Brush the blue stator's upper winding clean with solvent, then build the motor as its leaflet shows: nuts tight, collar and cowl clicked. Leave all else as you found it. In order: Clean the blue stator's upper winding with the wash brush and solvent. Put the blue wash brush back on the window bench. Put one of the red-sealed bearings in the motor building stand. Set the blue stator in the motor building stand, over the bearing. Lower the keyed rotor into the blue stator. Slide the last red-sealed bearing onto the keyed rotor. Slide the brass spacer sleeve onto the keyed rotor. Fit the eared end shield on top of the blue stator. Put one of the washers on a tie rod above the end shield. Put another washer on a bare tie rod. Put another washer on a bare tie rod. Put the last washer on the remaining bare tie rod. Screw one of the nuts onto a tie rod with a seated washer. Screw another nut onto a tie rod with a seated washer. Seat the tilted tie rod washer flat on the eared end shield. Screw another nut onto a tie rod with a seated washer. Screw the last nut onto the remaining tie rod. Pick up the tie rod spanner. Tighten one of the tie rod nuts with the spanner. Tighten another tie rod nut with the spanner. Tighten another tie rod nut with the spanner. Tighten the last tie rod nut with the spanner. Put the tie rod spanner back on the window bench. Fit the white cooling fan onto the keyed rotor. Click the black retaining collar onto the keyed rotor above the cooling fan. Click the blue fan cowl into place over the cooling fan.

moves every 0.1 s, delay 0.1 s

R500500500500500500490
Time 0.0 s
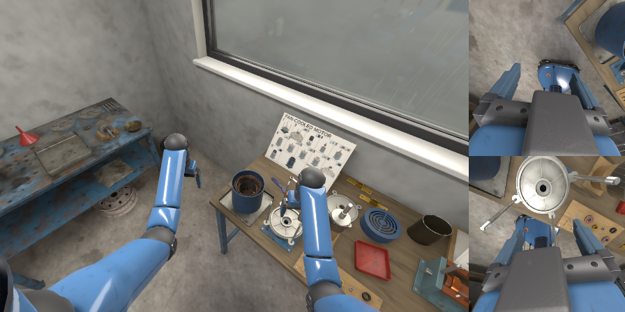C546 R560684342500600500599499489094e556649265 L451678374500600500599500490094e449639297 E506547

R501497500503495499500
R502493500508487497464
R503489499509478494500
R505485497507470491460 L500499499
R506481496506467489500
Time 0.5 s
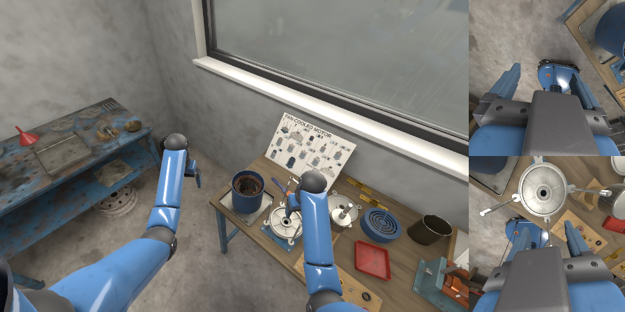C546 R561681342506599510599493514057e555651261 L451678374500600500599500490094e449639297 E506547

R506479495506466487500
R505481495503470488500
R503484495500477490500
R502490497499486494500
R501496499500494498500
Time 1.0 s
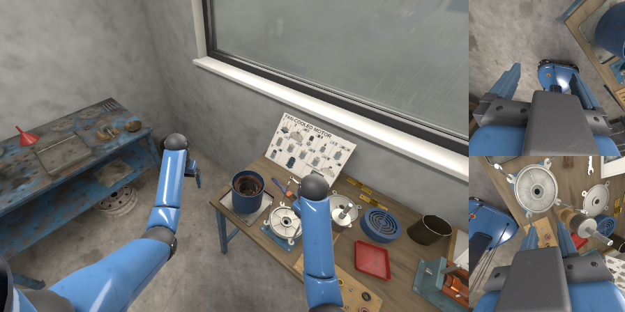C546 R563671339516596522574473561038e554652256 L451678374500600500599500490094e449639297 E506547

hold
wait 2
B501500500
B504502499
B508504498
B512505497
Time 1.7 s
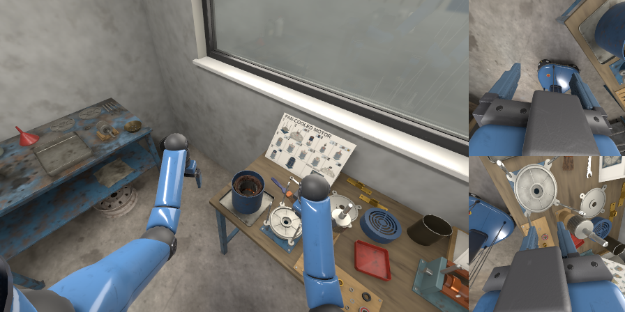C546 R563670339516596523572473563038e554653256 L451678374500600500599500490094e449639297 E506547

B515506496
B519508495
B522510495
B525511494
B527512493
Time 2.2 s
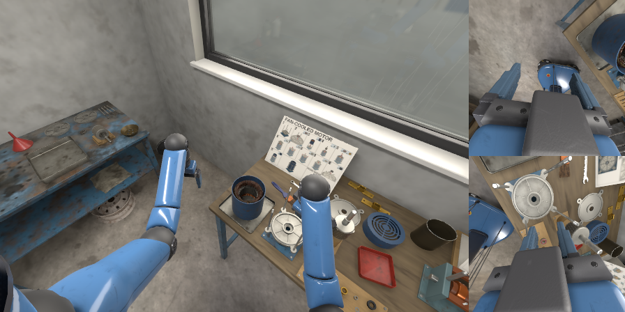C546 R563671339516596523572473563038e554653256 L451678374500600500599500490094e449639297 E506547

B529513492
B531514492
B533515492
B534515492
B534515491
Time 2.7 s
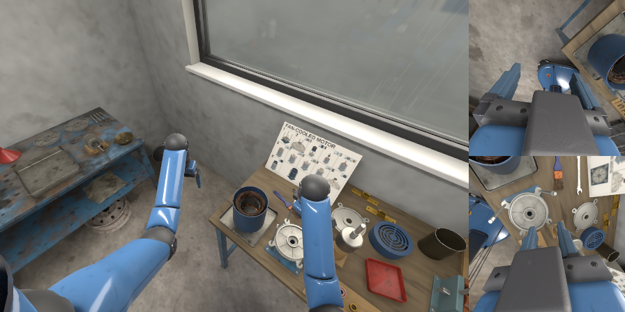C546 R563671339516596523572473563038e554653256 L451678374500600500599500490094e449639297 E506547

B535515491
B534515492
B533515492
B532514492
B531513492
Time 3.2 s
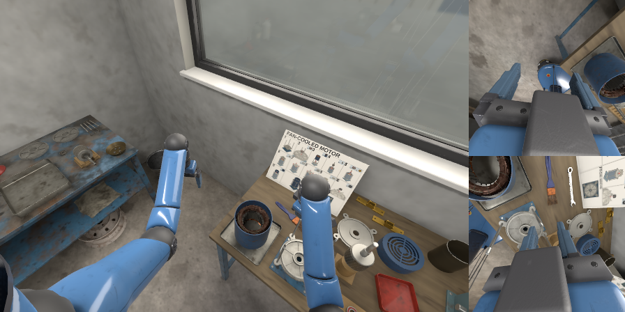C546 R563671339516596523572473563038e554653255 L451678374500600500599500490094e449639296 E506547

B529513493
B526512493
B524510494
B521509495
B517508496
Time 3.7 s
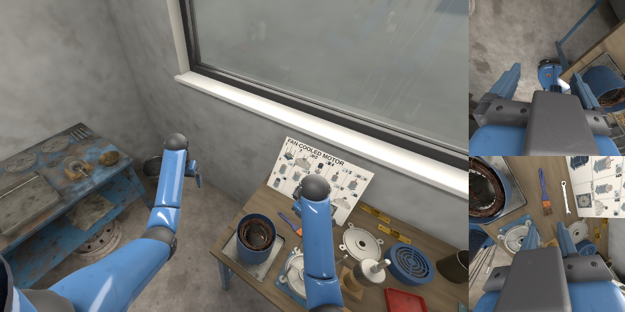C546 R564671339517596523572473563038e555653255 L451678374500600500599500490094e449639296 E506547

B513506496
B510504497
B506503499
hold
hold
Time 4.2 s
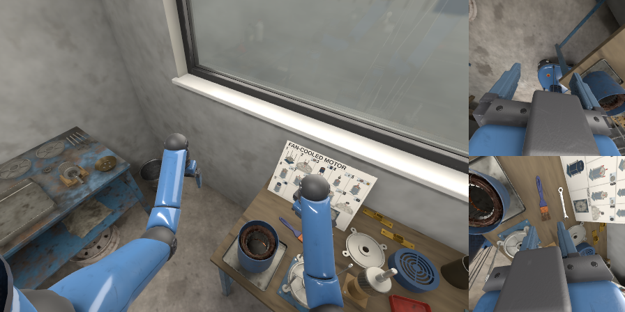C546 R564671339517596523572473563038e554653255 L451678374500600500599500490094e449639296 E506547

hold
R500501499 L500501499
R500508500e500508500 L500508500e500508500
R500516501e500517501 L500516501e500517500
R500522501e500522500 L500522501e500522500
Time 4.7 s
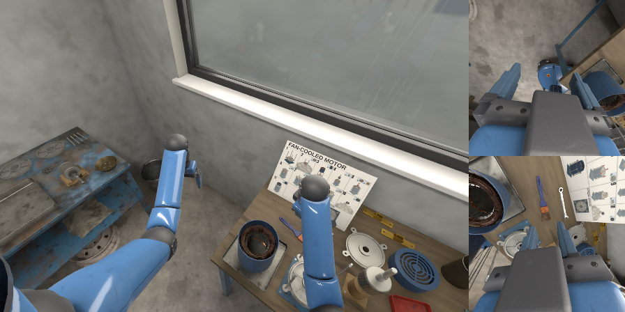C546 R563671339516596523572472563038e554653256 L451678374500600500599500490094e449639297 E506547

R500526500e500522498 L500526501e500522499
R500525499e500521498 L500525499e500521499
R500521499e500520499 L500521499e500520499
R500518500e500519501 L500518499e500520500
R500519500e500520500 L500519500e500520500
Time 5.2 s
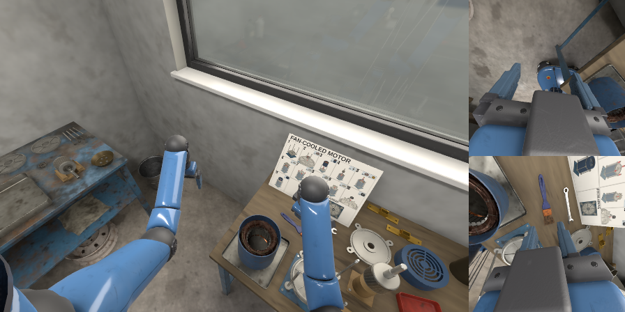C546 R563672339516596523572473563038e554653255 L451680374500600500599500490094e449639296 E506547

R500518500e500520501 L500518500e500520500
R500513500e500520503 L500513500e500519501
R500505500e500511503 L500506500
hold
hold
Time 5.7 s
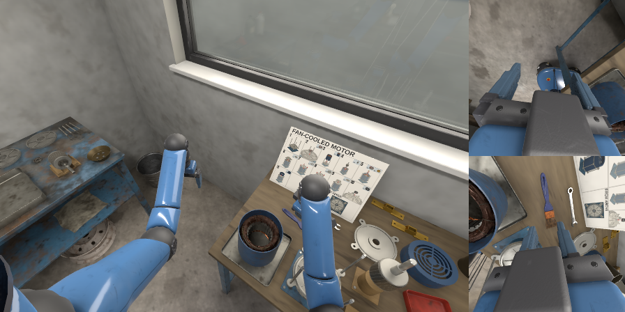C546 R563670339516596523572473563038e554653255 L451678374500600500599500490094e449639296 E506547

R500501499
hold
R501501501
R507501509
R513502518
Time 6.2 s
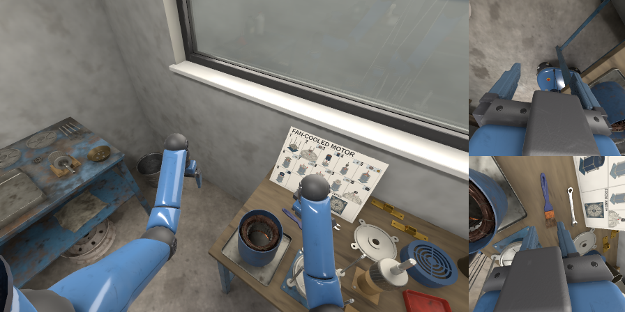C546 R564671339516596523572473563038e554653256 L451678374500600500599500490094e449639297 E506547

R520508527494500500500
R523516533487500501500
R518526530482500501500
R509536523481500501500
R493542516484500501500
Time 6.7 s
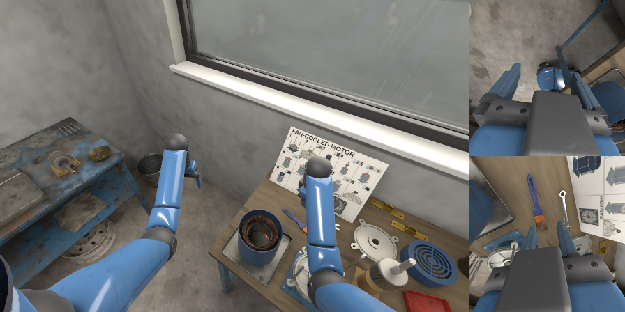C546 R573678353515599506573485567038e558645274 L451678374500600500599500490094e449639297 E506547

R481544511488500501500
R477542506493500500500
R481537503497500500500
R488529501499500500500
R496521500
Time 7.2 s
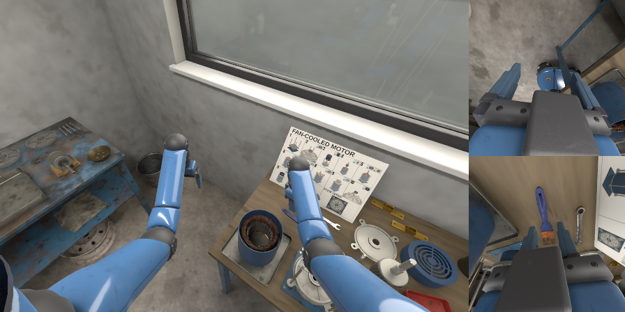C546 R566701359514598485573500568038e556637288 L451678374500600500599500490094e449639297 E506547

R499511499
R500503499
hold
hold
E492503
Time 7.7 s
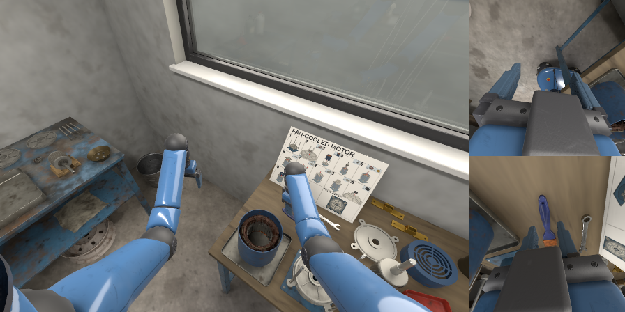C546 R565706359514598485573500568038e555636289 L451678374500600500599500490094e449639297 E506547

E469510
E444519
R500500500 E430523
E439521
hold
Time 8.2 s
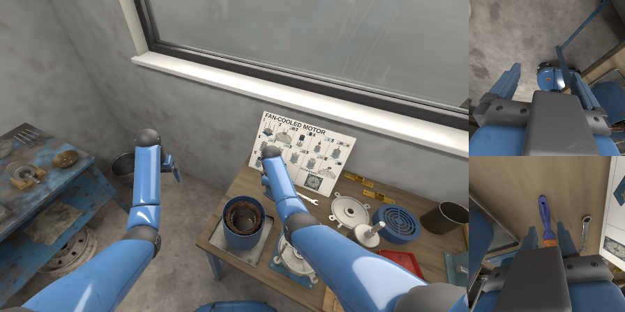C550 R539705370517598488559500581038e543635299 L424677363500600500600500509094e436637287 E495550

hold
hold
hold
hold
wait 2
R499507500499501500500
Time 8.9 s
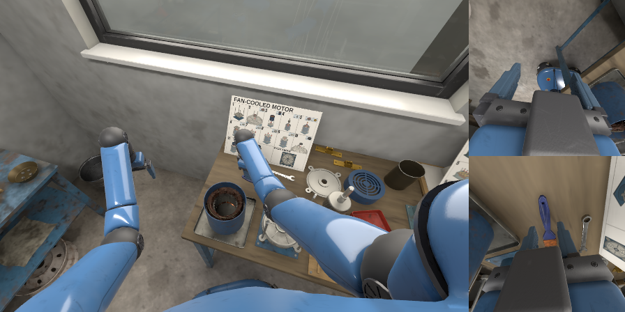C553 R520704375518598490548500588038e533634305 L407676353500600500598500521094e429636279 E487553

R499515500499503500500
R499517500
R499516500500502500500
R499515499
R499513500
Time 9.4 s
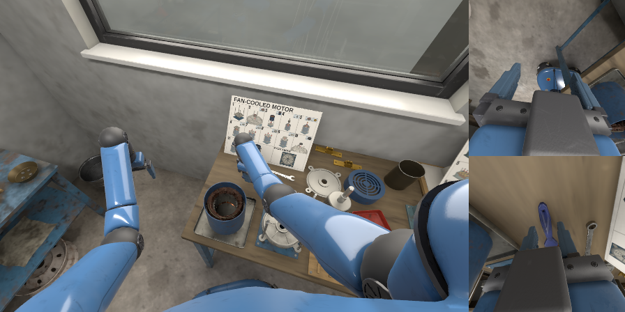C553 R520711375518598489551501586038e532631308 L407676353500600500598500521094e429636279 E487553

R500509500
R500506500
hold
R500500500
hold
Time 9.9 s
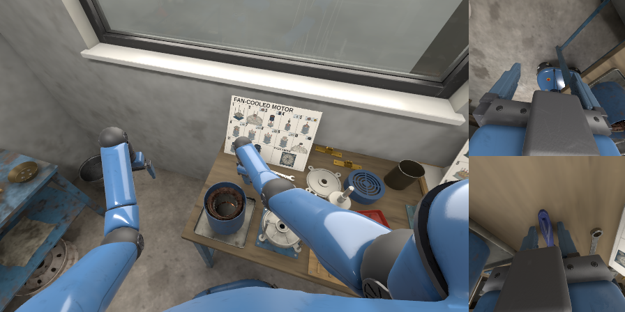C553 R519716375518598489551501586038e531629311 L407676353500600500598500521094e429636279 E487553

R500500500500500500462
hold
hold
hold
hold
hold
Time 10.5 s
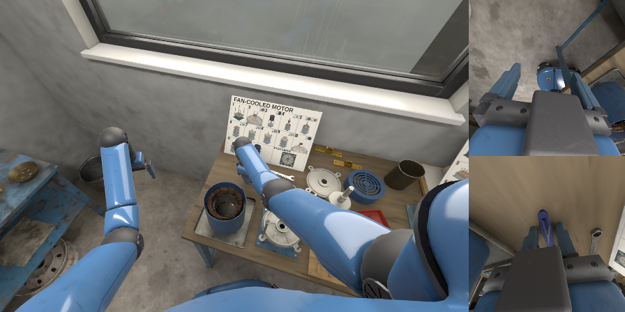C553 R519716375518598489551500586028e531629310 L407676353500600500598500521094e429636279 E487553

R500500499
hold
hold
hold
R500490500
R501477499498500500500
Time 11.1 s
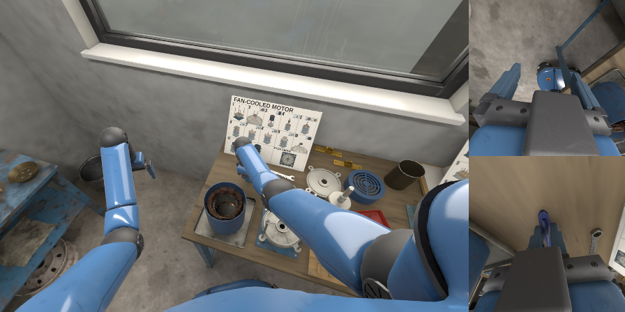C553 R519716375518598489551500586018e531629310 L407676353500600500598500521094e429636279 E487553

R505464498494502497500
R509455498492504494500
R513452501498506494500
R518453502506508494500
R523455502514511494500
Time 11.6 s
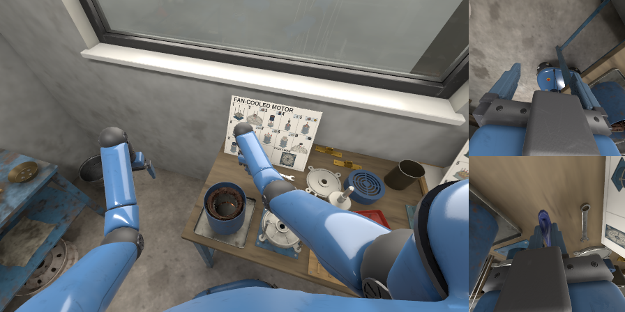C553 R523696374523596482556502583017e532630309 L407676353500600500598500521094e429636279 E487553

R527455502521513494500
R531455502526515494500
R536454502530518494500
R540454500533519494500
R542456498534520494500
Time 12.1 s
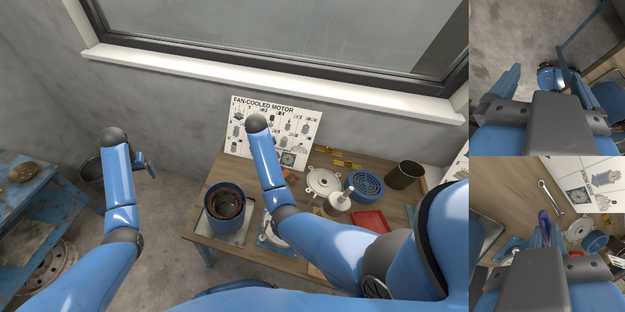C553 R538671376532594515573466559017e538642294 L407676353500600500598500521094e429636279 E487553

R545457494533521494500
R549458491532521493500
R552461487530520493500
R553464482527519493500
R555467479524518493500
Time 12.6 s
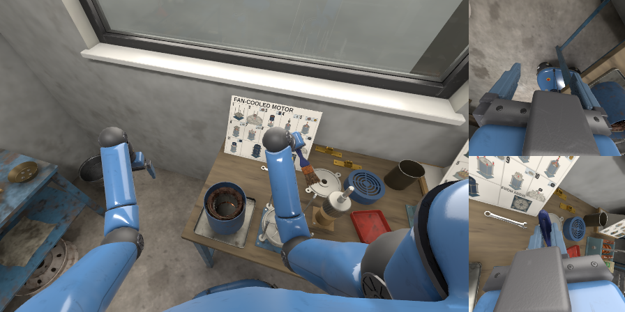C553 R563648371554568549579439499017e545650275 L407676353500600500598500521094e429636279 E487553

R556470478521517493500
R556474478518516493500
R557477477516514494500
R558480478515513495500
R559483479513512495500
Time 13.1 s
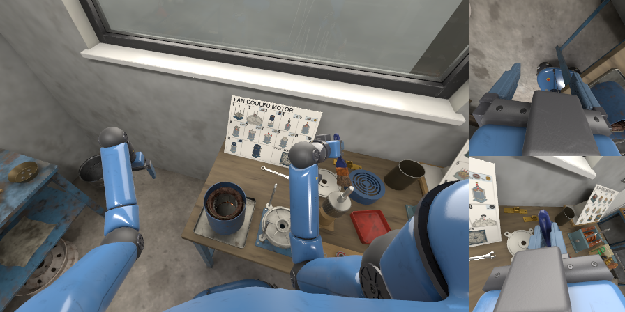C553 R593633359576541551565440453017e550652262 L407676353500600500598500521094e429636279 E487553

R560487481512510496500
R561491484511508498500
R561494489511507500500
R562496494511506501500
R562500500511505502500
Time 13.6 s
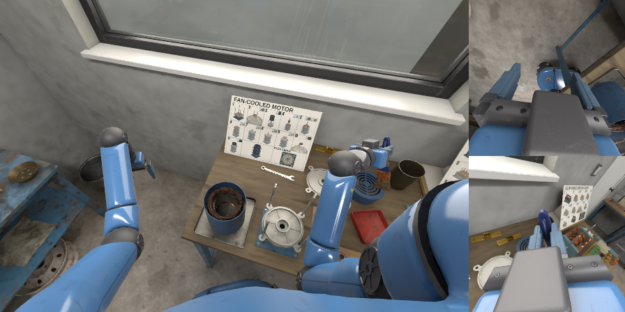C553 R626627350585527544552451430017e553652260 L407676353500600500598500521094e429636279 E487553

R561503505511505503500
R561506510512504504500
R560508514512503505500
R558510517512503505500
R557512520512502505500
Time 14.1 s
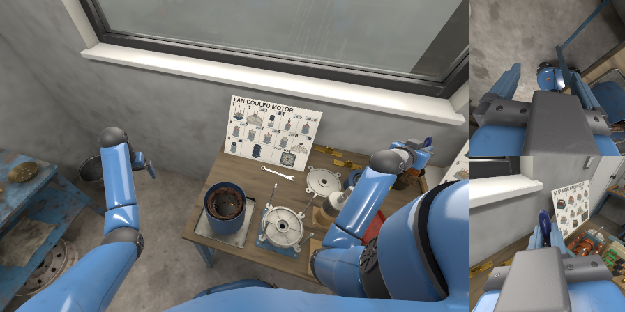C553 R659629353587524542548470417017e564650271 L407676353500600500598500521094e429636279 E487553

R556514523512502505500
R554516525511502505500
R548519524510501504500
R541520523509501504500
R529520516507501503500
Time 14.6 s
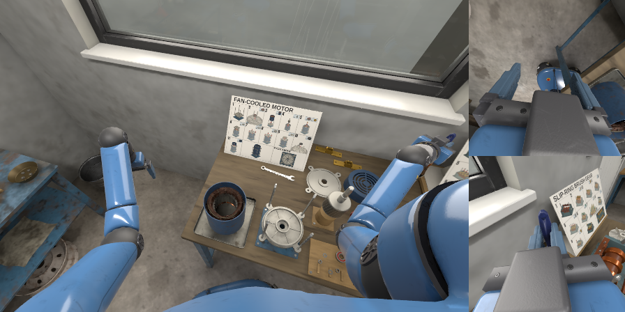C553 R689637366587522544546493412017e582640284 L407676353500600500598500521094e429636279 E487553

R515518509504500501500
R505513503
hold
hold
hold
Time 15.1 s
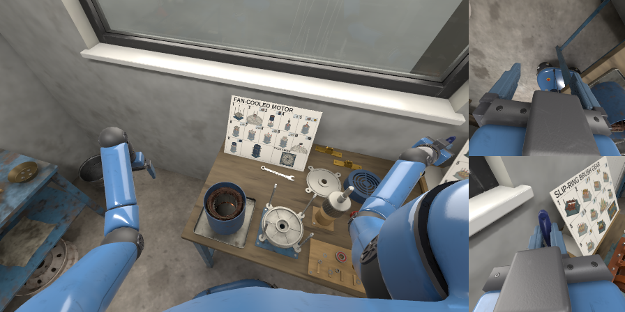C553 R697645370587521545546500411017e588635289 L407676353500600500598500521094e429636279 E487553

R500514501
R500529501
R499534501
R499534501
R499532500
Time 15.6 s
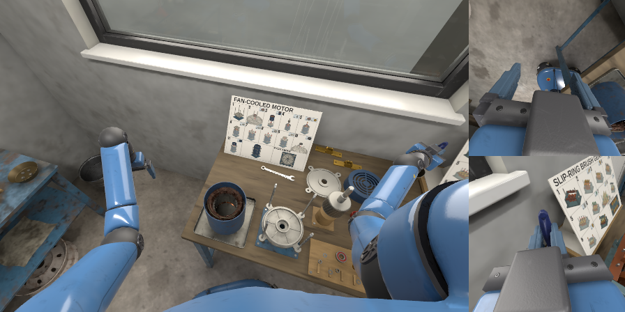C553 R697655371587521545546500411017e589635289 L407676353500600500598500521094e429636279 E487553

R500530500
R501526500
R500522500
R500516500
R500509500
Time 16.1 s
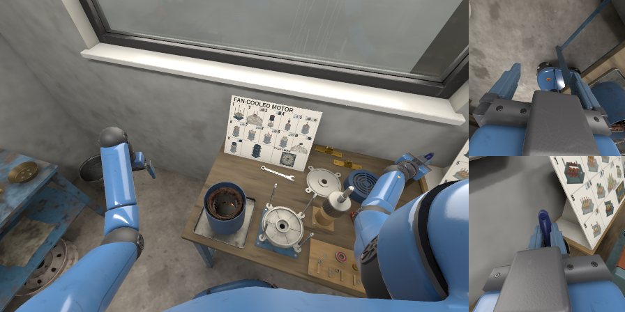C553 R697670371587521545546500411017e592632292 L407676353500600500598500521094e429636279 E487553

R500504500500500501500
hold
hold
R500490499
R500481499
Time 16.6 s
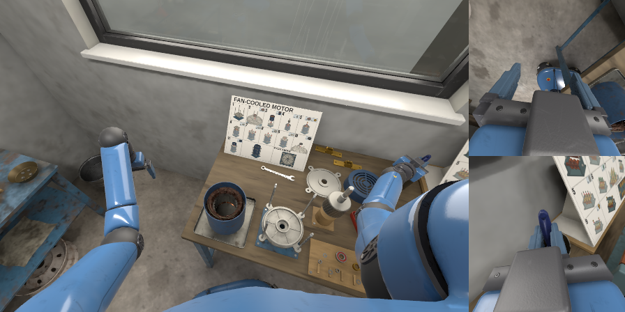C553 R697673371587521545546500411018e593630293 L407676353500600500598500521094e429636279 E487553

R500474500
R499470499
R499468500501500499500
R499470500
R500469500
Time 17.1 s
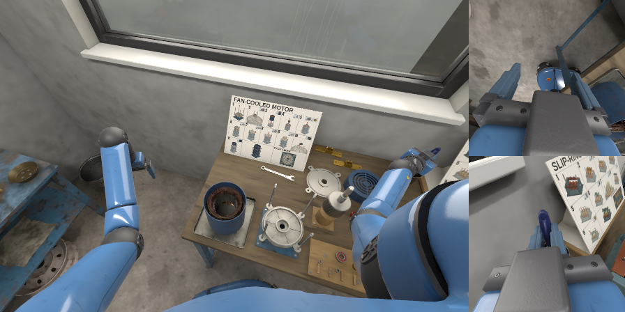C553 R697660371587521545546500411017e589635290 L407676353500600500598500521094e429636279 E487553

R499470499
R494472497
R486473494501499498500
R472474490502497497500
R458476485502496497500
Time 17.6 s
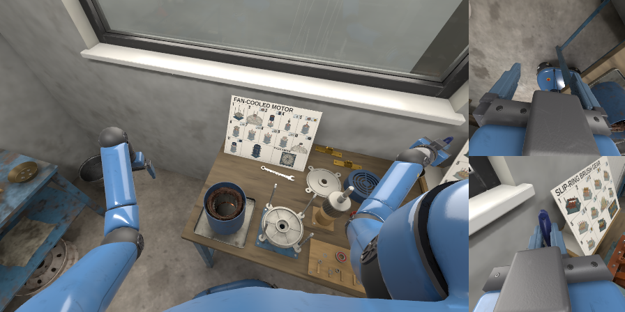C553 R694644370587520546546500411017e586637287 L407676353500600500598500521094e429636279 E487553

R450478484502496497500
R447479484503495497500
R446480485502495498500
R446482487501496498500
R446482490501496499500
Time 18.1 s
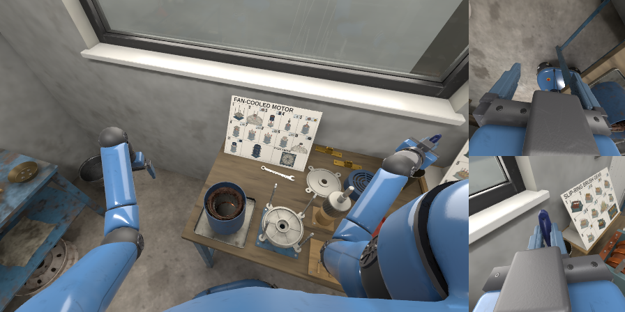C553 R667632362583515554554502416017e568648273 L407676353500600500598500522094e429636279 E487553

R445482493500496500500
R445482495499496501500
R445482496499496501500
R444483498499496501500
R444483500499497502500
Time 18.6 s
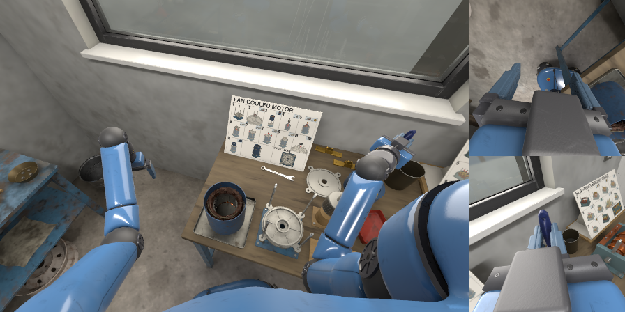C553 R636622358579516560560501420017e556652262 L407676353500600500598500521094e429636279 E487553

R445482503498498502500
R445483504498498501500
R444483505499498501500
R444484506
R444483506499499500500
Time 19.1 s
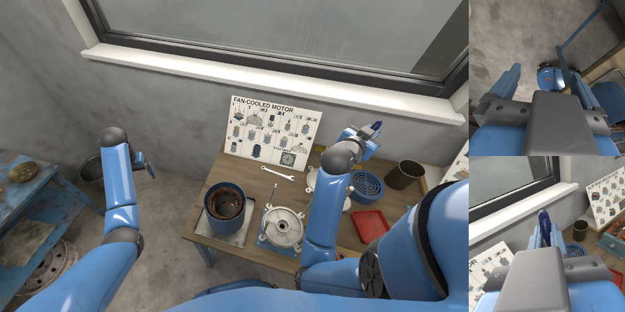C553 R605613359575520563564501423017e551652261 L407676353500600500598500521094e429636279 E487553

R444483507499498500500
R447484507500498500500
R452485507
R463489506500499500500
R474492505
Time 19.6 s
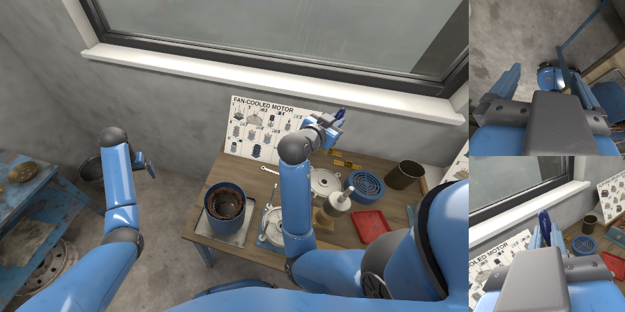C553 R576604362573520565566500425017e545651270 L407676353500600500598500521094e429636279 E487553

R487495503
hold
hold
hold
B500501500
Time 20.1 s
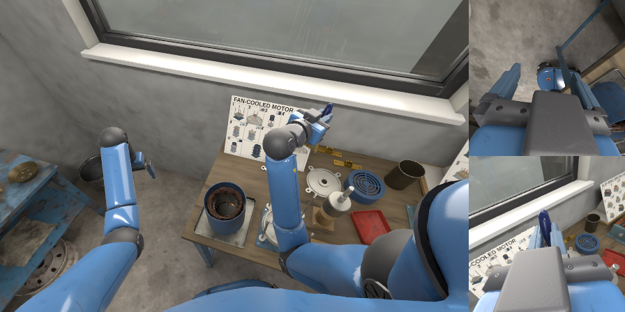C553 R569602363573521565567500426018e542650274 L407676353500600500598500521094e429636279 E487553

B500506500
B499515500
B499525499
B498534499
B498543500
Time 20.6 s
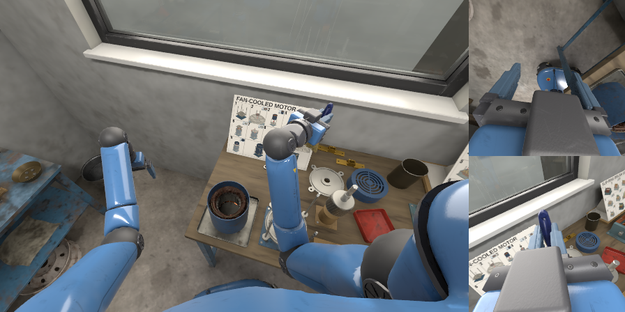C553 R568603363573521565567500426018e540650273 L406675353499600500598501521094e427636278 E487553

B497549500
B497553499
B497554499
B497553499
B497550499
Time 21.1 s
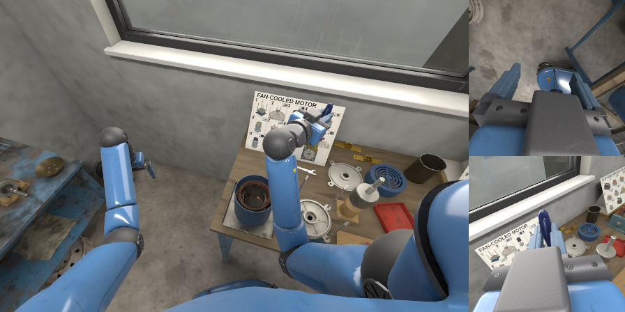C553 R569602363573520565567500426018e543650274 L407676353500600500598500522094e429636279 E487553

B498546499
B498540499
B498532499
R503501500 B499523500
B500512500
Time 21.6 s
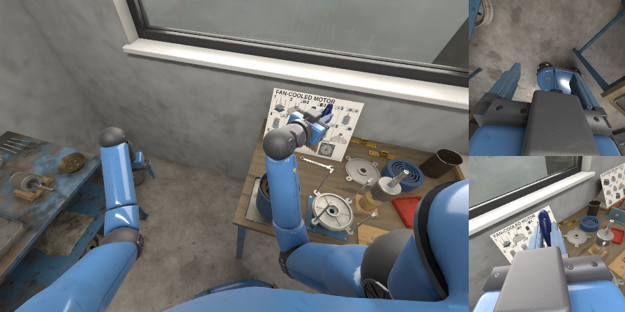C553 R569602363573520565567500426018e544650274 L407676353500600500598500522094e430636279 E487553

hold
R505502502500499501500
R504501501
R500499499500500500500
hold
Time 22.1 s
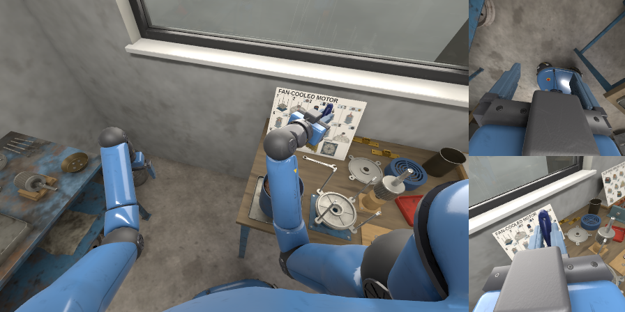C553 R569602363572521566568500426018e542650273 L406676353500600500598500521094e428636278 E487553

R497499499
hold
hold
hold
hold
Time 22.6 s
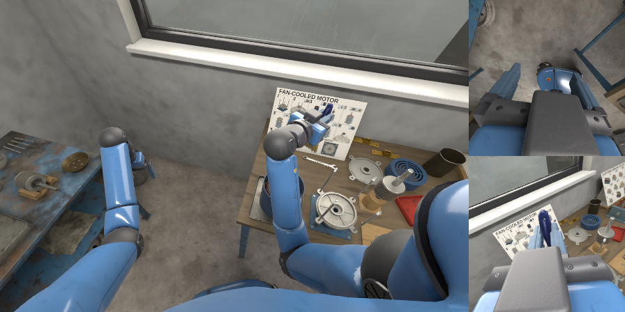C553 R569602363572521566567500426018e543650274 L407676353500600500598500522094e430636279 E487553

R500501499 L500502500
R499507499e500508500 L499507499e500508500
R499515500e500516501 L499515499e500516500
R500521500e500521500 L500522500e500521500
R500525500e501522496 L500526501e500522499
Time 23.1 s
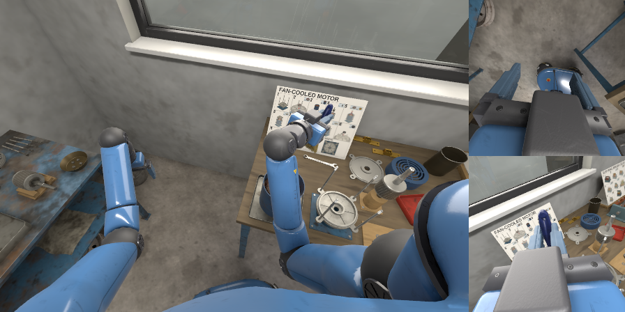C552 R569603363572521566567500426018e543650274 L407676353500600500598500521094e429636279 E487553

R500525500e501522497 L501525500e500522499
R500522500e500521499 L500521500e500521500
R500520500e500521500 L500520500e500521500
R500519499e500520501 L500519499e500521500
R500519500e500520501 L500519499e500521500
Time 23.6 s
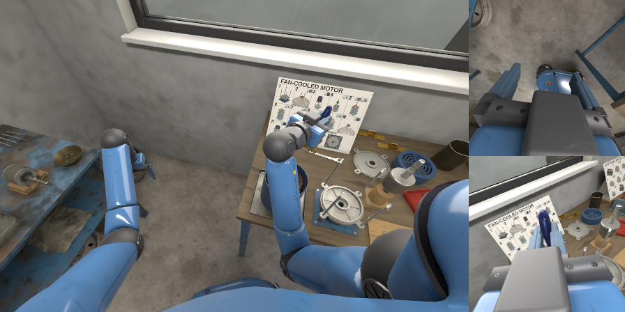C553 R569604363572521566567500426018e543650272 L407677353500600500598500521094e429636279 E487553

R500518500e499520502 L500519500e500520500
R500513500e498519506 L500514500e500519501
R500506499e498511505 L500506500e500511501
hold
hold
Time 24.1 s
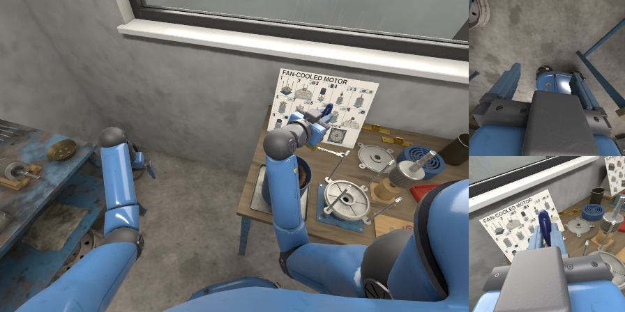C553 R569602363572521566567500426018e542650274 L407676353500600500598500521094e429636279 E487553

hold
hold
R492504494
R484508488 L500500500
R478510482
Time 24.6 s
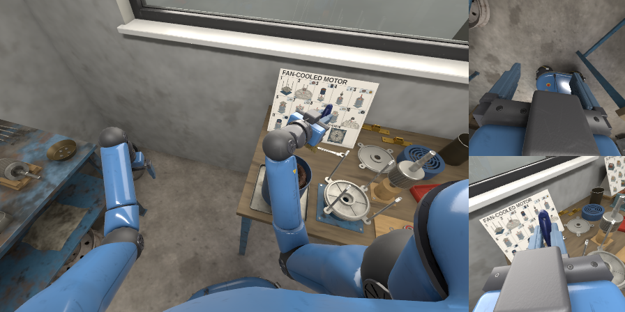C553 R567603362572521566567500426018e542650273 L407676353500600500598500521094e429636279 E487553

R476511480500499500500
R483512485
R493511493
R499507498
R500503500
